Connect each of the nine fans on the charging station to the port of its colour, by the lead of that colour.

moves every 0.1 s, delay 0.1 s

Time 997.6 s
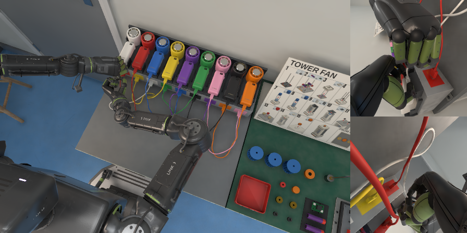C572 R441717367518500598412544516000t518540606i519550608m507545563r490543556l478542551e517672291 L444714379534562570409503541002t519466607i519442608m507455562r490457556l478459551e344648333

R500499497 L501498499t500501500i500499500
Lt500504500i500497500
Lt500505500i500495500
hold
Lt500501500i500497500m500501503r500502502l500501501
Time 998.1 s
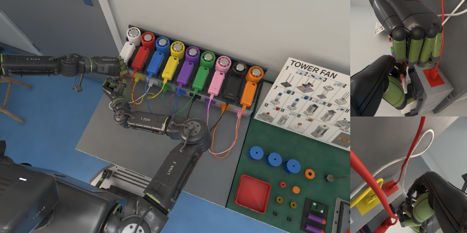C572 R441717367518500598412544516000t518540606i519550608m507545563r490543556l478542551e517672291 L444714379534562571409503541009t519470607i518438608m507455562r490457556l478459551e344648333

Lt499499500m500502507r500501504l500501503
Li499499500m500502508r500503505l501502507
L500499499t498499500m500501507r500501506
Lt499500500m500499505l500500503
Lr500499503l500500502
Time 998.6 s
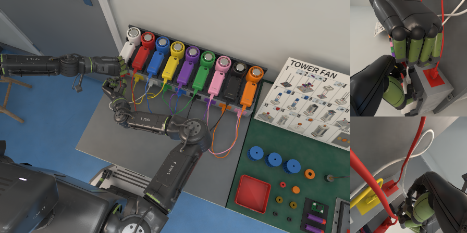C572 R441717367518500598412544516000t518540606i519550608m507545563r490543556l478542551e517672291 L444714379534562571409503541008t518469607i518436608m507457572r490460563l479461557e344648333

R501499500 Lr500500502l500500502
Lr500500502
R501499500
R501499501 Lr500500501
hold
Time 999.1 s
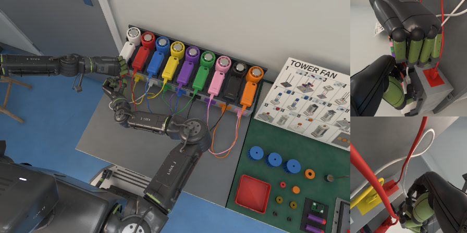C572 R441717368518500598412544516000t518540606i519550608m507545563r490543556l478542551e517672291 L444714379534562571409503541008t518470607i518436608m507456574r490459565l478461559e344648333

R501499500
R501499500
hold
hold
hold
L500499497
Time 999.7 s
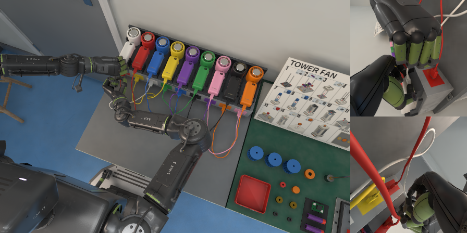C572 R441717368518500598412544516000t518540606i519550608m507545563r490543556l478542551e517672291 L444714379534562571409503541008t518470607i518436608m507456574r490460566l478461559e344648333

Lt500498500i500501500
L500499497t500497499i501503499
L500499497t500498500i501503500
Lt500498499i500502499
Lt500495498i500505498m500500498r500500498l501500498
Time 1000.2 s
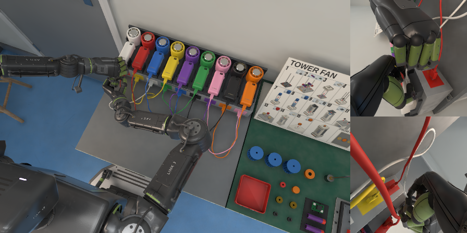C572 R441717368518500598412544516000t518540606i519550608m507545563r490543556l478542551e517672291 L444714378534562571409503541005t518467606i518439608m507456574r490460566l478461559e343648333

Lt501491496i501508496m500500497r500500497
Lm500500497l501500497
Lt501492497i501507497m500500497r500500497
Lm500500497r500500497l501500497
Li501508496m500500497
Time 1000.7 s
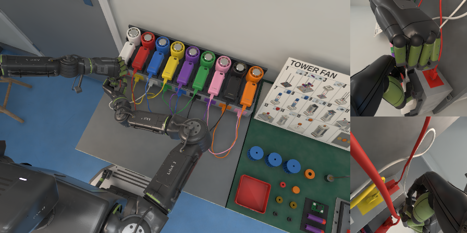C572 R441717368518500598412544516000t518540606i519550608m507545563r490543556l478542551e517672291 L444714378534562571409503541001t518465606i518440607m507456569r490460561l479461556e343648333

Lt501492496i502509496m500500497r500500497l500500498
Lm500500497l500500498
hold
Lm500500497r499499498l500499498
hold
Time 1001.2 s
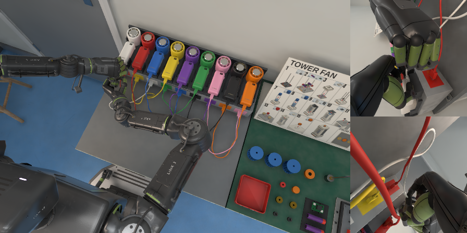C572 R441717368518500598412544516000t518540606i519550608m507545563r490543556l478542551e517672291 L444714378534562571409503541001t518465606i519441608m507456564r490459558l479460552e343648333

L500499498
Lm500499499r500499499l500499499
L500499499501500502500
L501499500501500501500
L501499500499500497500r500499499l500499500
hold
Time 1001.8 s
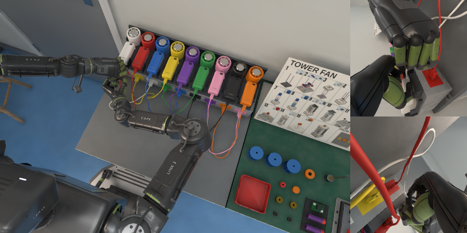C572 R441717368518500598412544516000t518540606i519550608m507545563r490543556l478542551e517672291 L444714378534562571409503541001t518465606i519441608m507455563r490458557l478459551e343649333

L501499500501500502500
L502498500
L501498501500499499500
R501499500
L500500501500500500500
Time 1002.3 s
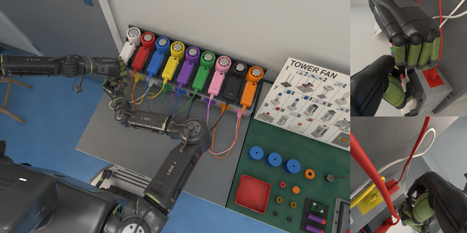C572 R442717368518500598412544516000t518540606i519550608m507545563r490543556l478542551e517672291 L444714379534562571409504540001t518465606i519441608m507455563r490458556l478458551e343649333

hold
hold
L500499499
L500499498
L500499497500502500500
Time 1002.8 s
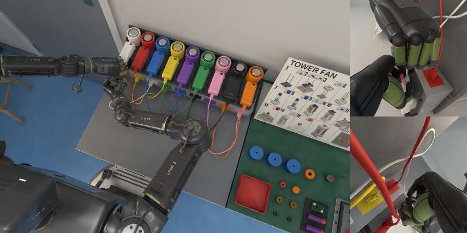C572 R441717368518500598412544516000t518540606i519550608m507545563r490543556l478542551e517672291 L444714379534562571409504541002t518465606i519441608m507455563r490458556l478458551e343649333

L500499497500504500500
L501499498500504501500
hold
L502499500501501501500
L501499500501501502500
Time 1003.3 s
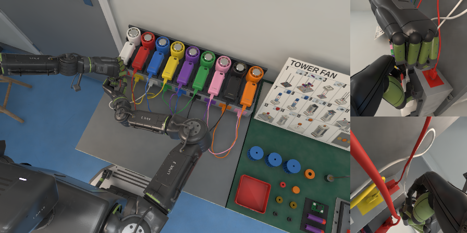C572 R441717368518500598412544516000t518540606i519550608m507545563r490543556l478542551e517672291 L444714379537562569411503545002t518465606i519441608m507455563r490458556l478458551e344646333

L501499500500500499500
L501499500499500496500
L500499501500500499500
L501498502501500503500
hold
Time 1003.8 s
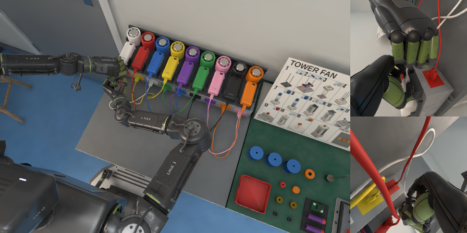C572 R441717368518500598412544516000t518540606i519550608m507545563r490543556l478542551e517672291 L444714379538562569411504546002t518465606i519441608m507455563r490458556l478458551e345646333

L501499502500499500500
hold
R500499499 L500499502500500499500
hold
hold
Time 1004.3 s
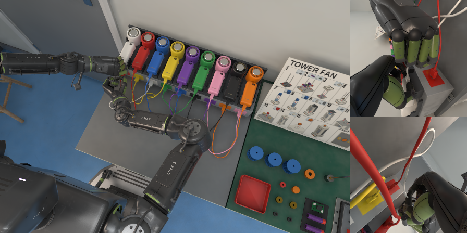C572 R441717368518500598412544516000t518540606i519550608m507545563r490543556l478542551e517672291 L444714379538562569411504546001t519465606i519441607m507455563r490458556l478458551e345647333

Lt500493497i500507497
R501499500 L500499500t500498499i500502499
L500499499t500501500i500499500
Lt500504501i501497500
Li500497500
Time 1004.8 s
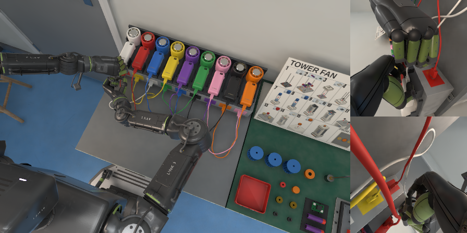C572 R442717368518500598412544516000t518540606i519550608m507545563r490543556l478542551e517672291 L444714379538562569411504545003t519466606i519440608m507455563r490458556l478458551e344647333

L500499498t500502500
L499499495500499500500m500501502r500501501l500501501
L499499493500498500500t499501499m500501506r500503503l500500503
L498499491500497500500t499501500i499499500m500502507r500502506l501502505
L497499490500496500500m500501507l500501503
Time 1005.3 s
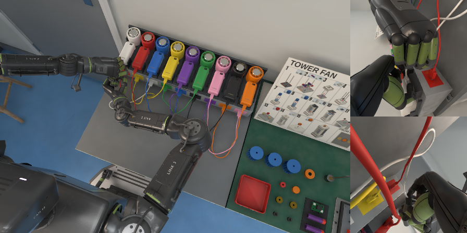C572 R441717368518500598412544516000t518540606i519550608m507545563r490543556l478542551e517672291 L444714378537562569410504544006t518468606i519437608m507456565r490459557l478459552e343648333

L497499491500496500500m500500505r500500503l501502504
L498499492500497500500m500499504r500500502
Lr500500502l501501503
L500499496r500500502
Lr500500502
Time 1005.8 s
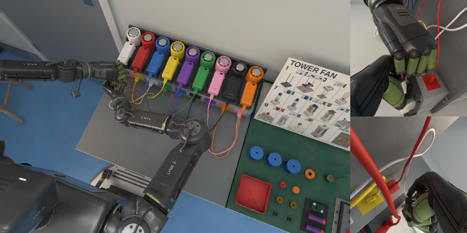C572 R441717368518500598412544516000t518540606i519550608m507545563r490543556l478542551e517672291 L442714374533562571408504539007t518469606i518436608m507456574r490460564l479461558e339651332

Lr500500502l500500501
L501499499
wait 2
L501498498500500499500t500497499i500503499m500500499r500499499l500500499
L501498498499500497500t500497500i501503500m499500500r500499500l500499500
L500498498499500497500t500498499i500502499
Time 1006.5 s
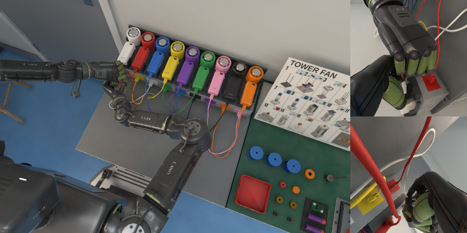C572 R442717368518500598412544516000t518540606i519550608m507545563r490543556l478542551e517672291 L442714374533562571408505539006t518468606i518438607m507456573r490460565l479461559e338652331

L500499498499500498500t500499501i500501501m500500501r500500501l500500501
Lt500500499i500501500r500501500l501500500
L501499499500500499500t500497499i500504499m500500498r500500498l500500498
Lt500500499i500501500m499500500r499500500l500500499
Lt500498500i500503499m500500499r500500499l500500499
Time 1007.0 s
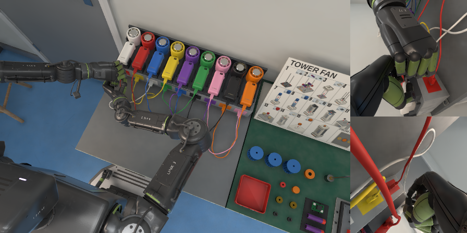C572 R442717368518500598412544516000t518540606i519550608m507545563r490543556l478542551e517672291 L442714374536562570408509539001t518465605i518441607m506456573r490460565l479461559e337654331

Lt501496499i501504498m500500497r500500497l501500497
Lt500495498i501505497
Lt500495498i500504498m500500497r500500497
Li500503500m500500497r500500497l500500498
Lt500499500i500501501m500500497l500500498
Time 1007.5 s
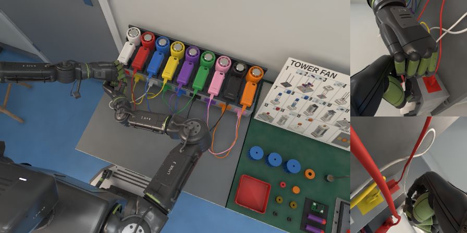C572 R442717368518500598412544516000t518540606i519550608m507545563r490543556l478542551e517672291 L442714374536562570408509539000t518461604i519445605m506457569r490460562l479461556e337654331

Lt500500501i500500501m500500497r500500497l500499498
Li500500501m500499498r500499498
Ll500499499
Lt500499500i500501500r500498500
Lm500500501
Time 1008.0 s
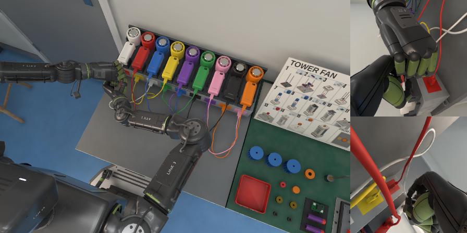C572 R442717368518500598412544516000t518540606i519550608m507545563r490543556l478542551e517672291 L442714374536562570408509539000t518461605i519445607m506456565r490459558l479459553e337654331

Ll500500501
Li500501500
Lt500499500
hold
L500499498i500502500
R500499498 L500499497t500499500
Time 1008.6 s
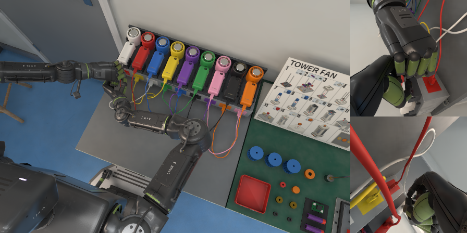C572 R442717368518500598412544516000t518540606i519550608m507545563r490543556l478542551e517672291 L442714374536562570408509539000t518460605i519446607m506456566r490458559l478459554e337654331

Lt500498500i500502499l501500499
R500500498 L500499498l501500500
Re498499501 L500500499
Li500501500
R501499500 L501499500
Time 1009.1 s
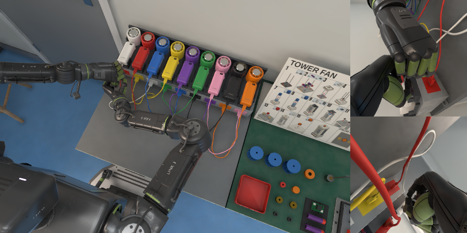C572 R441717368518500598412544516000t518540606i519550608m507545563r490543556l478542551e516671291 L442714373536562570408509539000t518459605i519447607m506456566r490458559l479459554e337655331

hold
Li500501500r499501501
R501498499
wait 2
Lm500500501
R500499498 Lt500501500i500499500m500500502r500500501l501500501
R500499497 Lt500508502i499492501m500501505r500501504l500500502
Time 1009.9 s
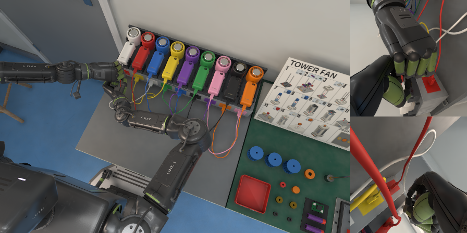C572 R441717368518500598412544516000t518540606i519550608m507545563r490543556l478542551e516672291 L442715373536562570408509539000t518459605i519448607m506456567r490459560l479459554e337655331

R500499496 L500498499t500507501i499493501m500500504r500501505l501502503
R500498495 L499498500t499515501i498484501m500499504r500501505l501502503
R500498495 L497498500t499512500m500500502r500500502l500501503
L497497501m500500502r500500502
R500498498 L497497501m500501502r500500501
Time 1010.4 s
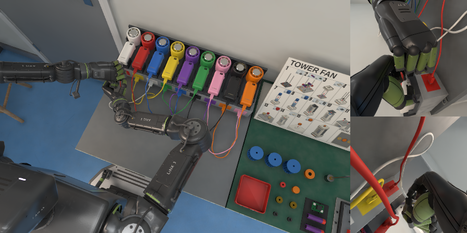C572 R441717367518500598412544516000t518540606i519550608m507545563r490543556l478542551e517672290 L441714374536562570408509539017t517475607i517430608m506456573r490460566l479461559e336654331

Ll500500501
R501499498 Lm500500501
hold
hold
hold
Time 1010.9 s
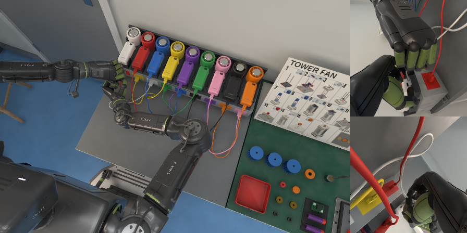C572 R441717366518500598412544516000t518540606i519550608m507545563r490543556l478542551e517672290 L441714374536562570408509539018t517476607i517429608m506456574r490460566l478461559e336654330

R500497499 L500498499
R500496499 L500497499
R501496499 L500496498
R501496499 L501496498
R501495498 L501497499
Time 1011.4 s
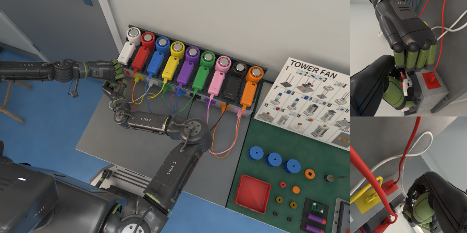C572 R441716366518500598412544516000t518540606i519550608m507545563r490543556l478542551e517671290 L440713374536562570408509539018t517476607i517429608m506456574r490460566l478461559e336653330

L501497499
hold
hold
hold
hold
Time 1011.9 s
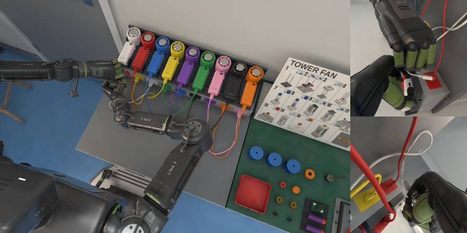C572 R441716366518500598412544516000t518540606i519550608m507545563r490543556l478542551e517670290 L441712374536562570408509539018t517476607i517429608m506456574r490460566l478461559e336652330

R500498499
hold
hold
R501499499
hold
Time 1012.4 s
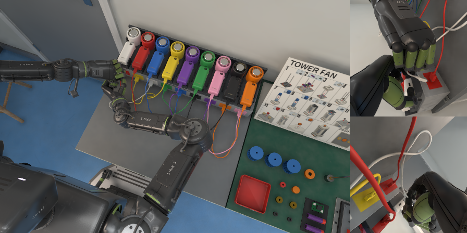C572 R441715366518500598412544516000t518540606i519550608m507545563r490543556l478542551e517670290 L441712374536562570408509539018t517476607i517429608m506456574r490460566l478461559e336652330

hold
hold
hold
L501498498496502503500
R500498498 L501497498492503506500
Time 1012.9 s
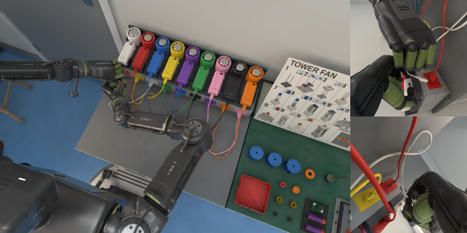C572 R441715366518500598412544516000t518540606i519550608m507545563r490543556l478542551e517670290 L440713374535564568409508540018t517476607i517429608m506456574r490460566l478461559e338649331

L501494499491502507500
R501497498 L501495499491502507500
R500496497 L501495499490501506500e528468497
R499496497 L500496499489500507500e519483498
R499496497 L499498498489499508500e515489499
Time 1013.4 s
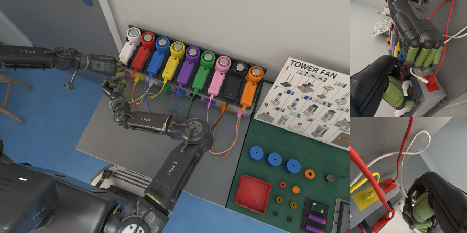C572 R441714365518500598412544516000t518540606i519550608m507545563r490543556l478542551e517670290 L440711374528580554409504542018t517476607i517429608m506456574r490460566l478461559e352629330

R499496497 L499498497488498507500t500499500i500501500e514492500
R500495496 L500497497488496507500e514493500
R499495495 L500498497488494507500i500501499e514494500
R499495496 L500498497487493506500e513496501
R499495496 L500498497487493505500i500501500e512499502
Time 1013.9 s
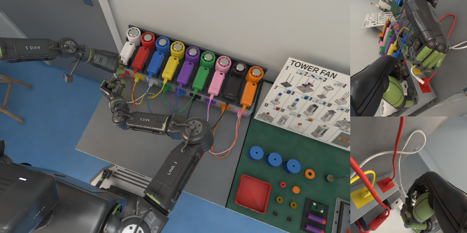C572 R441713364518500598412544516000t518540606i519550608m507545563r490543556l478542551e518668290 L439711372513593535406501534017t517475607i517431607m506456574r490460566l478461559e359625329

R499495496 L500499497488493504500
R500495496 L500500496488493504500e509502502
R500495496 L500500497489492503500e507504503
R499496497 L500500497489491502500i500501500
R499497498 L500500497489491502500t500499500e505504503
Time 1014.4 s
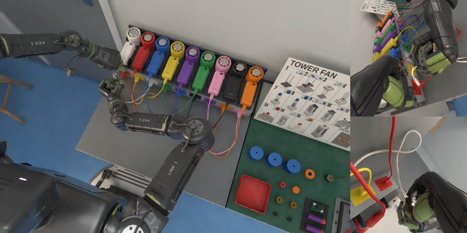C572 R440711363518500598412544516000t518540606i519550608m507545563r490543556l478542551e518667290 L438712370503599514402500519016t517475607i517431608m506456574r490460566l478461559e363626330

R500498498 L500501497489491502500
L499501498490490501500
L499502497490490500500i500501500e501505503
L500502497490489500500
L499502498491489500500e499506503
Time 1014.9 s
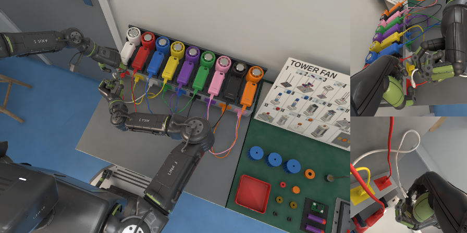C572 R440710362518500598412544516000t518540606i519550608m507545563r490543556l478542551e518667290 L438714369500600494400500499014t517474607i517433608m506456574r490460566l478461559e365628332

L499501498495494500500
hold
hold
L500501498500498501500
L500503498500497501500t500497499i500503499m500500499r500500499l501500499
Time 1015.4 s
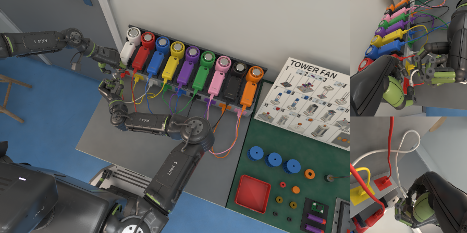C572 R440710362518500598412544516000t518540606i519550608m507545563r490543556l478542551e518667290 L437714368501599490400500494014t517474607i517433608m506456574r490460566l478461559e364629332

L500503498500498501500t500497500i500503500m499500500r501500500l501500500e499504501
L499503499500498501500t500497499i500503499m500500499r500500499
L499502499500498500500t500497500i500502500m500500501r500500501
L500500499t500499499i500502499m501500500r500500499e497503501
L500500498t500498500i500502500m500500501r500499500e496505502
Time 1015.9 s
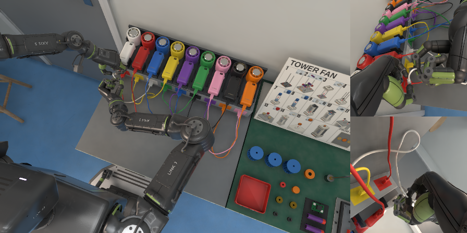C572 R440710362518500598412544516000t518540606i519550608m507545563r490543556l478542551e518667290 L437716368500599489401499489008t517470606i518436607m506457574r490460566l479461559e363630332

Lt501500500i500502500e497505502
Lt501496499i501505498m500500497r500500498l500499498
L501499499t500499500i500501500m500499500r500501500l500499500
Lt500496499i500504499m500500499r500500499l500500499
Lt500497501i500503501m500500502r500500501l500501501
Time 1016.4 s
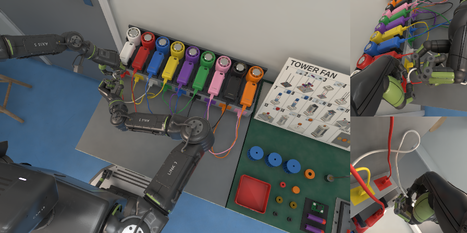C572 R440710362518500598412544516000t518540606i519550608m507545563r490543556l478542551e518667290 L437717368500599489401499489004t518467605i518440607m506456573r490460565l479460559e362631332

Li500504501
Lt500501500i500501500l500500501
Lt501496497i501503497m500500498r500500498l500499499
Lt501492495i502506495m500500497r500500497l501500497
Li501507496m500500497l501499497
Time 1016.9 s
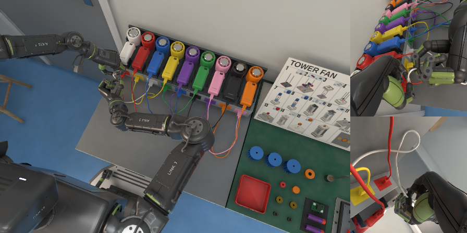C572 R440710362518500598412544516000t518540606i519550608m507545563r490543556l478542551e518667290 L437717368500599489401499489002t518466605i519441607m507457573r490460565l479461559e362631332

Lt500492497i501508496m500500497r500500497
Lm500500497r500500497l500500498
Li502509496m500500497l500500498
Lm500500497r500500497l500500498
hold
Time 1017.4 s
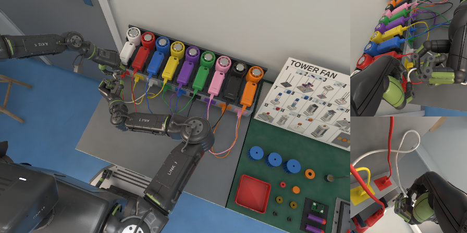C572 R440710362518500598412544516000t518540606i519550608m507545563r490543556l478542551e518667290 L437717368500599489401499489001t518465606i519441608m507457568r490460560l479460554e362631332

Lt501491496m500500497r500499497l500499498
hold
hold
R500500499 L501497499505505501500m500499498r499499499l500499498e498503501
R500501499 L502495499509511501500
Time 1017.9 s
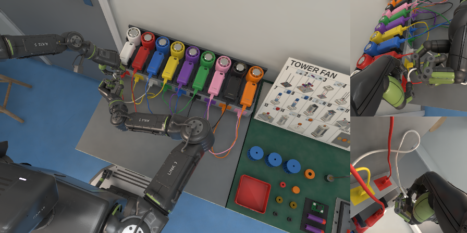C572 R440711362518500598412544516000t518540606i519550608m507545563r490543556l478542551e518667290 L437716368499600492400499492001t518465606i519441608m507456564r490459557l478459552e362631333

R500502499 L502495499510513500500e494506502
R501502500 L502495499510513500500m500499499r500498499e494505501
R501502500 L502496500511512499500
R501502500 L502496500512511498500
R501501500 L502496500512510498500
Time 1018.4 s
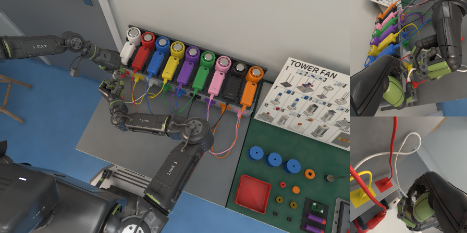C572 R440712363518500598412544516000t518540606i519550608m507545563r490543556l478542551e518668290 L438715369501599513401499516002t518465606i519441608m507455563r490457556l478458551e358632333

R501502500 L503497500513509498500
R501503500 L503498500513509497500
R501503500 L502498500513509495500
R500503500 L502499501514508494500
R500503500 L502499501515508493500
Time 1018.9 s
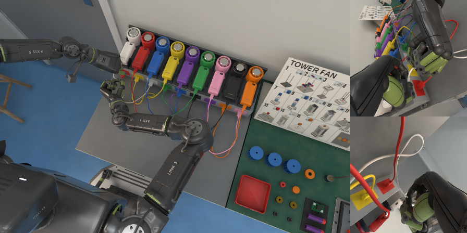C572 R440714363518500598412544516000t518540606i519550608m507545563r490543556l478542551e517670290 L440714371513592536405500532002t518465606i519441608m507455562r490457556l478458551e353633332

R501503501 L502498501514506493500
R501502501e498501501 L502498501513503493500
R501502501e498501501 L502499501512502494500
R501501501e500501500 L501500501511501494500
R501501500e500501500 L501500501510500494500
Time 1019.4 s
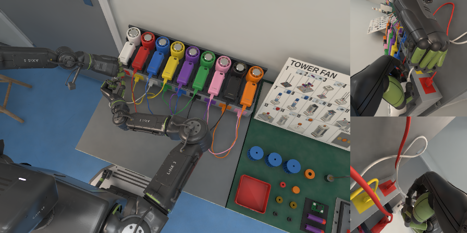C572 R440716365518500598412544516000t518540606i519550608m507545563r490543556l478542551e517671291 L441713373527578556408503539002t518465606i519441608m507455562r490457556l478458551e347637331

R501500500e500500500 L502499500510499495500
R501500501e500501500 L502499500509499496500
R501500501e500501500 L502500501509499496500
R501500500e500501500 L501501500508499496500
R501499500 L501500500507499496500
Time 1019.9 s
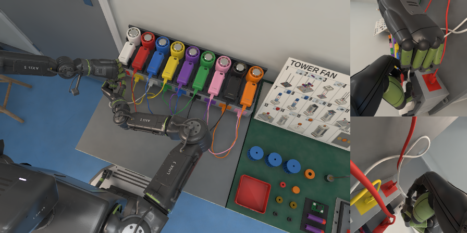C572 R441717365518500598412544516000t518540606i519550608m507545563r490543556l478542551e517671291 L442713375532565569408505538002t518465606i519441608m507455562r490457556l478458551e348636331

R501499500 L501500500505499498500
hold
L501499499500500500500
hold
hold
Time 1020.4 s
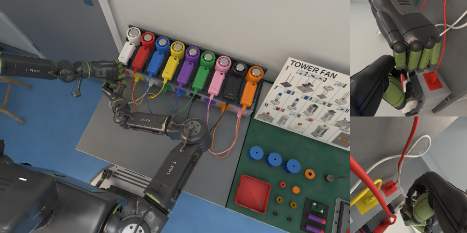C572 R441717366518500598412544516000t518540606i519550608m507545563r490543556l478542551e517671291 L442714375533561572408505538002t518465606i519441608m507455562r490457556l478458551e348637332

R501499499
L501499499e498504501
R502499499 L502499499t502492496e498506502
Le498504501
R502500499 L501499499
hold
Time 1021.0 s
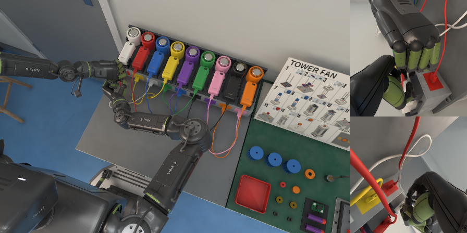C572 R441717366518500598412544516000t518540606i519550608m507545563r490543556l478542551e517671290 L443714375533562572408505538002t519465606i519442608m507455562r490457556l478458551e348638332

hold
L501499499
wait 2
R501498499 L501498498
hold
R501498499 L501498499
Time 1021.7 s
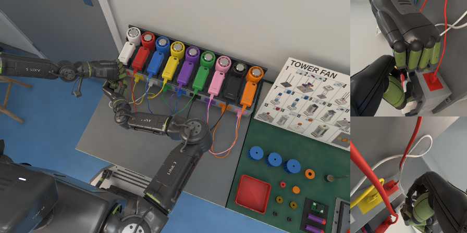C572 R442717366518500598412544516000t518540606i519550608m507545563r490543556l478542551e517671290 L443714375533562572408505538002t519465606i519442608m507455562r490457556l478458551e348638332

R501498499 L502498499
hold
hold
R501499499 L500499499
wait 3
R500499500
L500498500
